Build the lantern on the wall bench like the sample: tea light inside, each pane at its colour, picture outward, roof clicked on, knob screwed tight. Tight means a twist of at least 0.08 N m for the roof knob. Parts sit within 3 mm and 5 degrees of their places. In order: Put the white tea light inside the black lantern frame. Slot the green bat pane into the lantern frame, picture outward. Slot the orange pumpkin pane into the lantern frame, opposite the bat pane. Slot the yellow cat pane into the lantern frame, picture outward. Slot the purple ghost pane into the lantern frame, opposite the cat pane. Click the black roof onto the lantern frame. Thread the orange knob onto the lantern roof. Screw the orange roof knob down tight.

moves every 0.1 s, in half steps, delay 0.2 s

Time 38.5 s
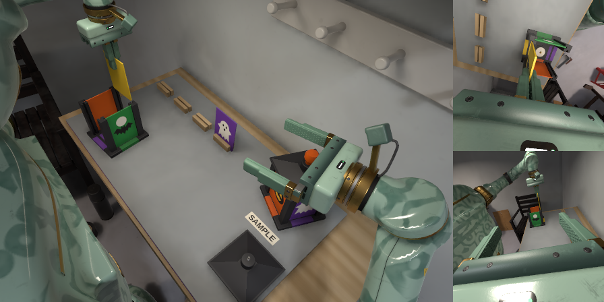C550 R521587328422511561562503578110e543628243 L433617417500600501432500427002e363577405

L499510498
L499506498
hold
L500500500
hold
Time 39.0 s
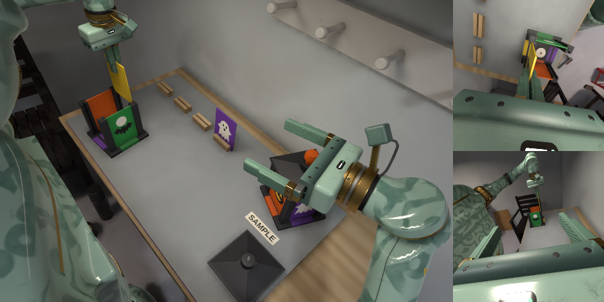C550 R521587328422511561562503578110e543628243 L433619417500600501432500427002e363578405

hold
L499510498
L499528498
L499558498
L500588500
L500598500
L499590498
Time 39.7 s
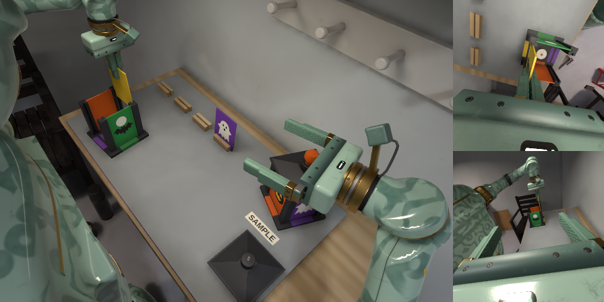C550 R521587328422511561562503578110e543628243 L433632417499600501432500427002e362581404

L499566498502500499500
L499536498
L500514500
L500504500500500500528
hold
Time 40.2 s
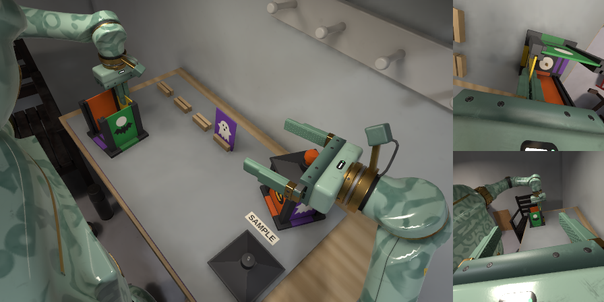C550 R521587328422511561562503578110e543628243 L433647417500600501432501427002e362584405

L499500498
hold
hold
hold
L502472499
L510444497
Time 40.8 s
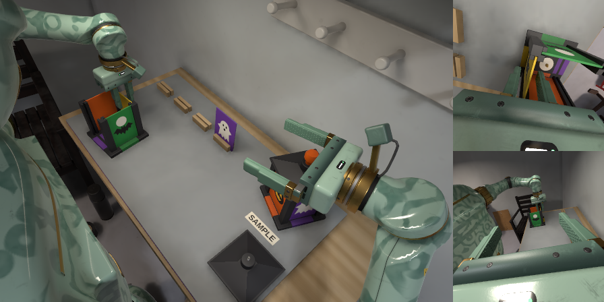C550 R521587328422511561562503578110e543628243 L433647417500600501432501427030e362584405

Re500502500 L539440488500502500500e533472514
L569448479500504500503e563462525
L590468474500504500500
L601490468500504500500
L604498468500504500500
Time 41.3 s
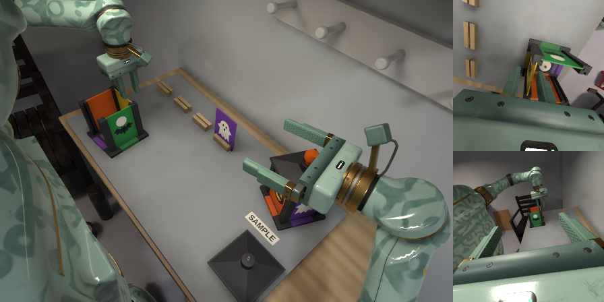C550 R521587328422511561562503578110e543628243 L444635414500600501430501428033e374577409

L604498468499506498500
L605500469499506498500
L606500468499504498503
L606500468500504497500
L606500471500506497500
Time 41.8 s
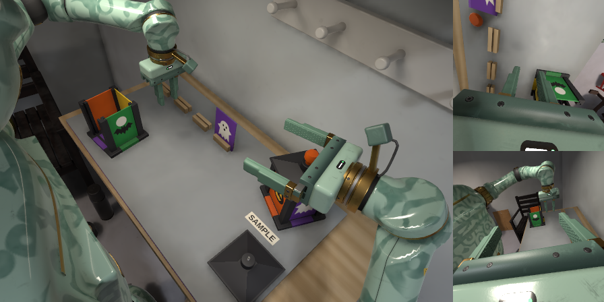C550 R521587328422511561562503578110e543628243 L476634404499600500427500432033e404574412

L605506485
L604514499500504500500
L584520516
L557520525
L527512519
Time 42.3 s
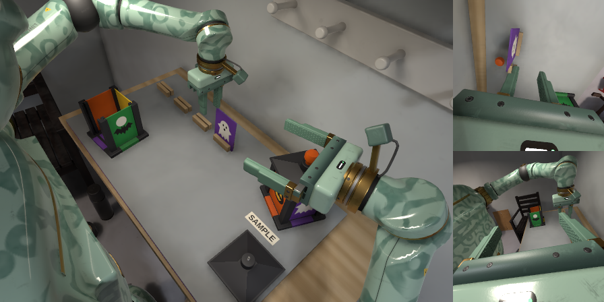C550 R521587328422511561562503578110e543628243 L504637402499600500424499435036e432575405

hold
L500500503
L500500503
hold
hold
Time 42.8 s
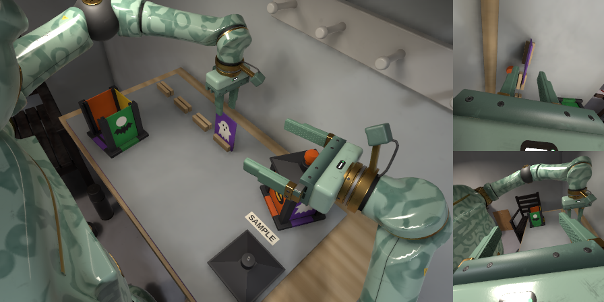C550 R521587328422511561562503578110e543628243 L508638404499600500424500435036e435577403

hold
hold
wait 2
L499508498
L500520497
L502538499499500498500
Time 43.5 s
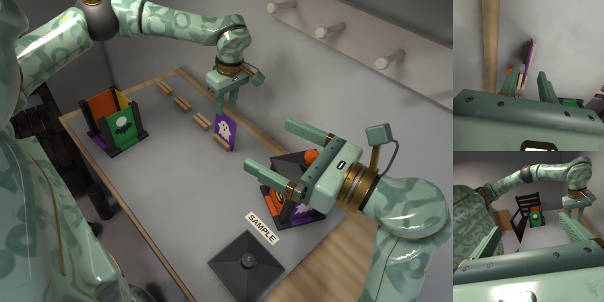C550 R521587328422511561562503578110e543628243 L507639404500600500424500435036e435577403

L502554499
L499546498
L499528498
L499512498
hold
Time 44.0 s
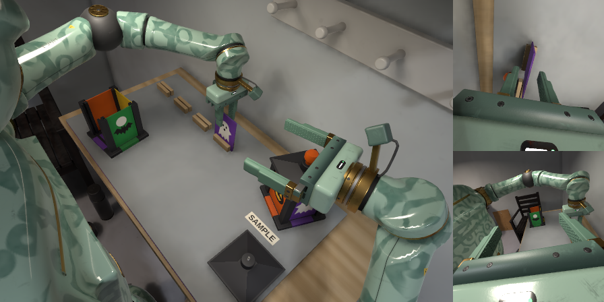C550 R521587328422511561562503578110e543628243 L508651404500600499424500435036e436583403

hold
L500500500502500499464
hold
hold
hold
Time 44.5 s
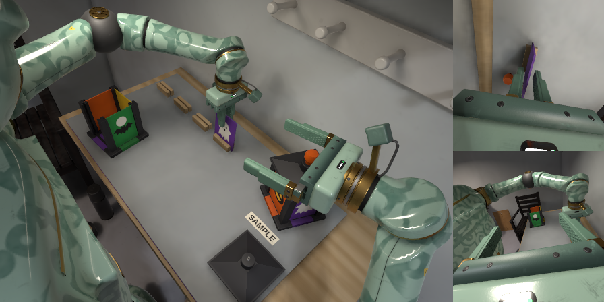C550 R521587328422511561562503578110e543628243 L508651404501600500424501435002e436584403

L498494501
L498476501
L497454497500500500500
L483436483
L461424470
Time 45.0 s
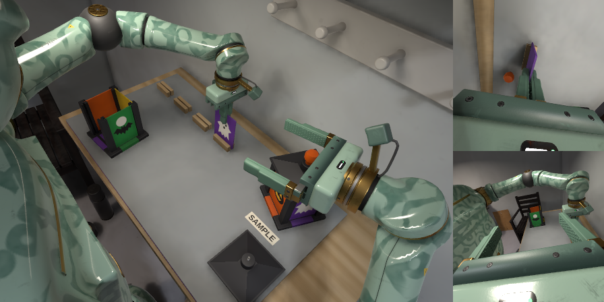C550 R521587328422511561562503578110e543628243 L507644403500600500424500435002e435581403

L433432467
L412448472498498501500
L399452483
L398452494498496501500
L397452498
